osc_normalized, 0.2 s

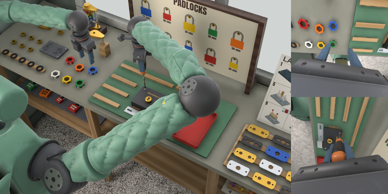R 641 -185 196, 0 -1 -100, 92 38 0, 29. L 593 87 153, 0 0 -100, -16 -99 0, 56. Camera -283 -877 1361, 52 39 -76, 54 -84 -6

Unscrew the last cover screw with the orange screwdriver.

[0.002, -0.003, 0.001, -0.004, -0.004, 0.642, 0.98, 0.000, 0.001, 0.000, 0.000, 0.000, 0.000, -0.01]
